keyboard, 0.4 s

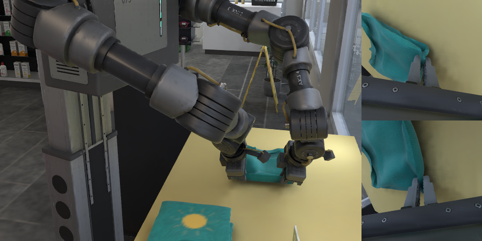R 181 610 1063, 28 83 48, -15 53 -83, 9. L 299 610 1042, -9 83 55, -15 54 -83, 7. Base. Camera 1432, 0 38 93, 100 0 0

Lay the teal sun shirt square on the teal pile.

R> r3 x1 L> r2 x3
